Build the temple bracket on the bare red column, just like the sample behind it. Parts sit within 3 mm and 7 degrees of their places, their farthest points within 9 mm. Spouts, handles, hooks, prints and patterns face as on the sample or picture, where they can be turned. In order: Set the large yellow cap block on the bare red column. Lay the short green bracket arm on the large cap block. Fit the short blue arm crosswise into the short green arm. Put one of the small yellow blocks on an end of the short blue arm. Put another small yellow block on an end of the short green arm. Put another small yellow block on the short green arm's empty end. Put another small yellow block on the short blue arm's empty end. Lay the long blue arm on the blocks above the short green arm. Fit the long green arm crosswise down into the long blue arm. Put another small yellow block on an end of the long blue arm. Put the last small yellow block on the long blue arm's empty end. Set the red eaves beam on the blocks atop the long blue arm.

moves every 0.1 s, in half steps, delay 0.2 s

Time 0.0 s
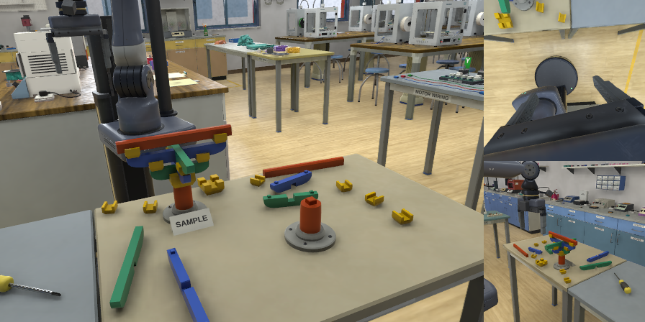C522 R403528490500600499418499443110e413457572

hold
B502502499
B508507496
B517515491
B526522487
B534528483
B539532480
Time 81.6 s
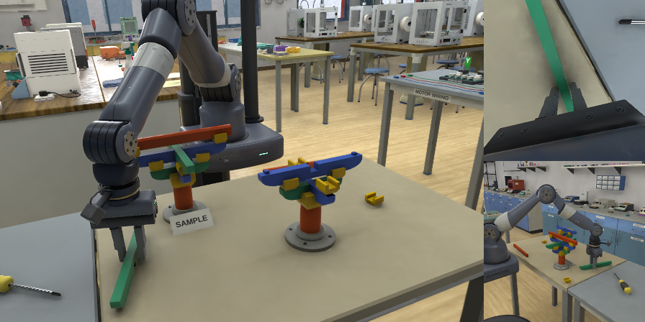C522 R448603394500600500400500493026e467497460

hold
hold
hold
hold
hold
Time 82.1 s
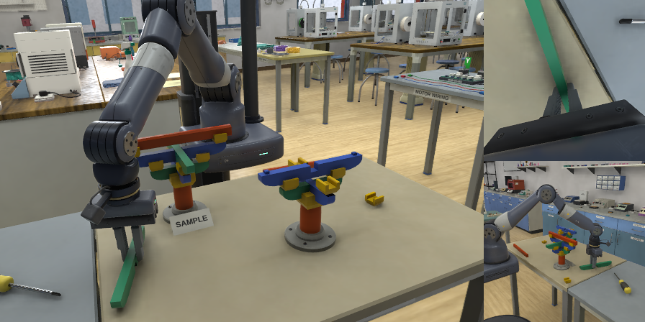C522 R448603394500600500400500493015e467497460

R504484496
R513466489
R529446478500498500500
R542434469500496500500
R558426464500494500500
R566428465500492500500
R572430469500492500500
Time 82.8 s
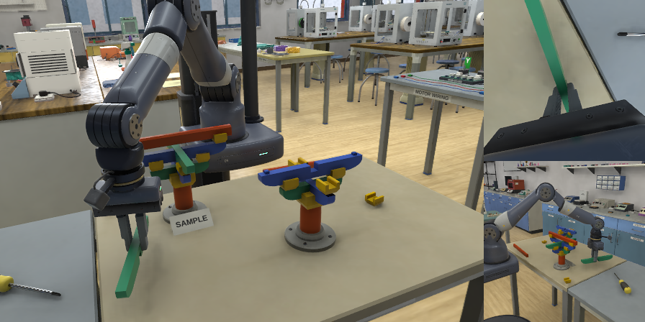C522 R457589387500600500400500490015e473494461

R576432473498492500500
R583434480498490498500
R587436486500490498500
R590440494500490500500
R590448502500490500500
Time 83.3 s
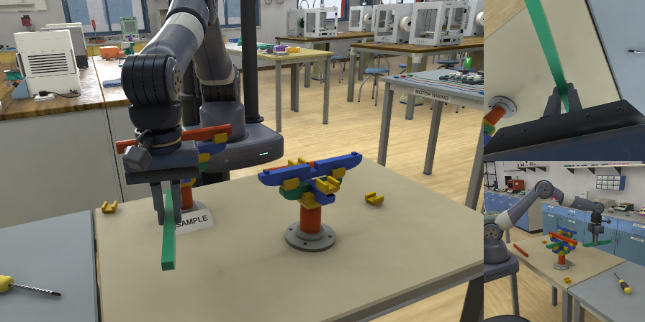C522 R476573380500600500402500482015e483491461

R591452514500492500500
R594456523500492500500
R593464535500490500500
R593468545500490498500
R586476556500492498500
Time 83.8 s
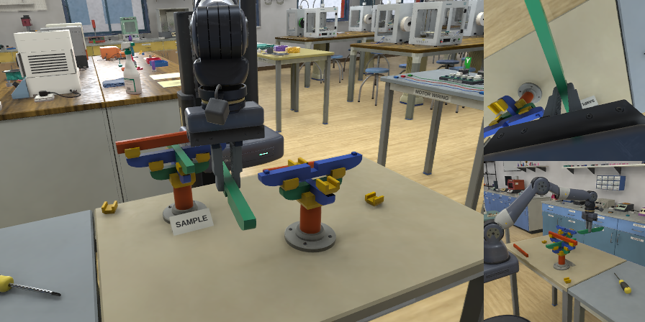C522 R502560383499600500403499474015e495486466

R581484566500492500500
R576492575500490500500
R566500580502490500500
R554508580
R541514573500496498500
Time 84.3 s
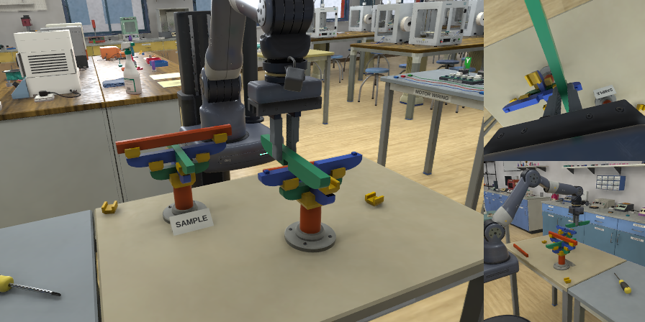C522 R526556402499600500406499465015e503475480

R526518552500498498500
R512518529
R503512514
hold
hold
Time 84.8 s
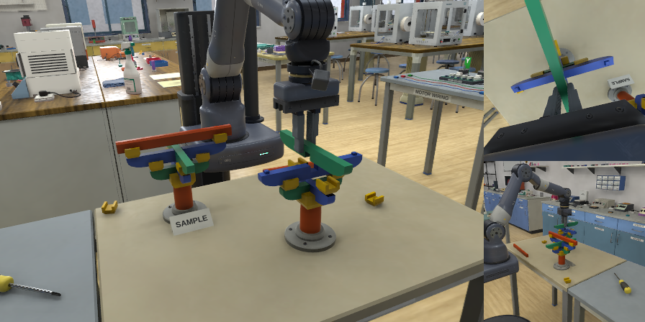C522 R533561414500600500407500463015e505471487

hold
hold
hold
R498498500
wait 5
R498504502
R500510502500498500500
R500514502
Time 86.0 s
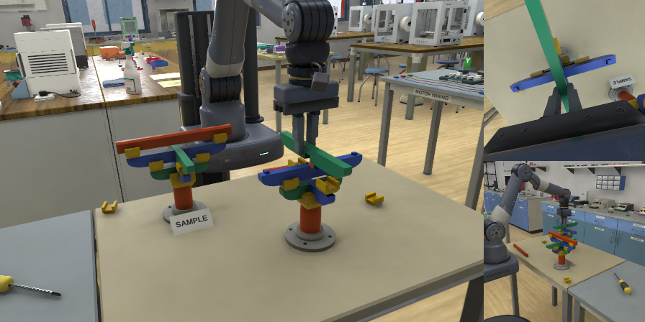C522 R532561414500600500407500463015e505471487

R500514502
R498512502
R498512502
R498512502
hold
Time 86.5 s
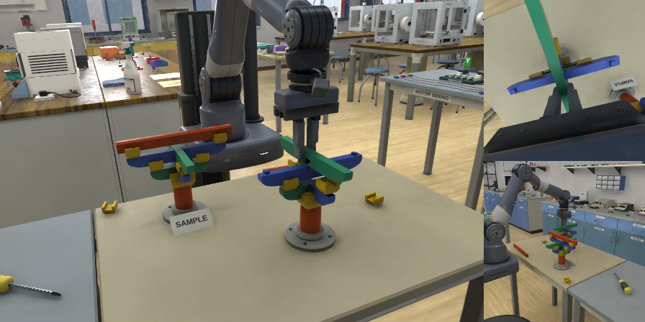C522 R533563414500600499407500463015e505471486

hold
R498506502
R498502502502500500511
hold
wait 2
R500494502
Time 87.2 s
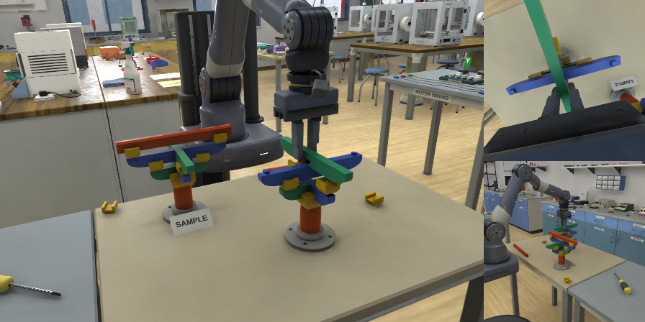C522 R533564414500600500407500463026e505472486

R500482502
R500470500
R498466500
R500470496500500500474
R503482488
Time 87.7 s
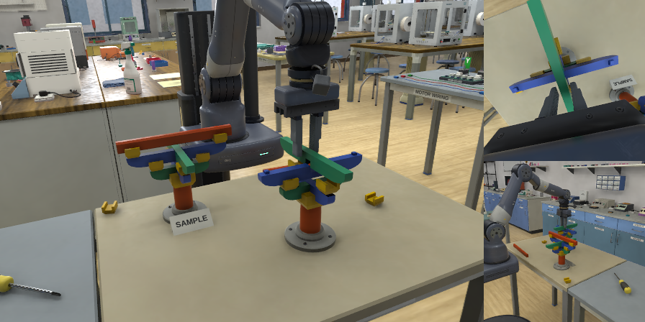C522 R533560414500600500407500463026e505470487

R507496479
R509504479
R507506481
R503508490
R500510496
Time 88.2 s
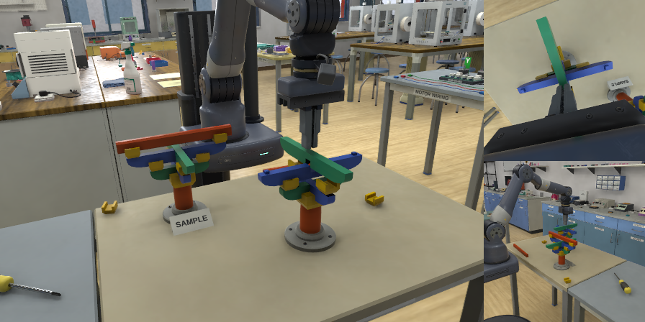C522 R535558409500600500407500463000e506473484

R500514502
R498514502
R498518504
R498524502
R498526502
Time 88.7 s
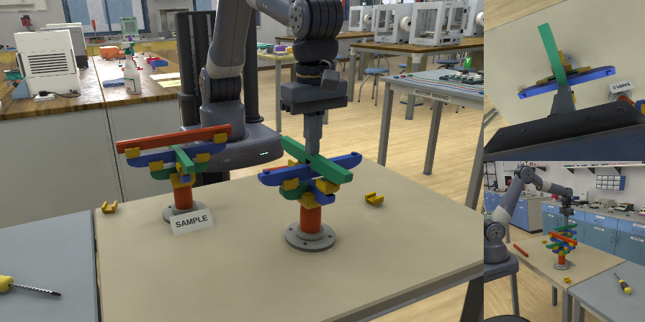C522 R535560409500600499407500463000e506474483

R498526502
R498524504
R498528504
R498534504
R498540504
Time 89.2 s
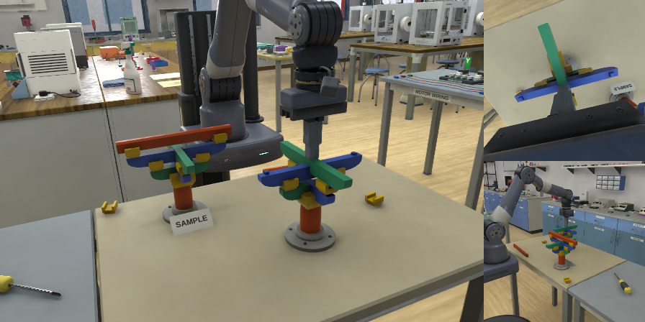C522 R535562409500600499407500463000e507474482

R500546504
R500552504
hold
R498552504
hold
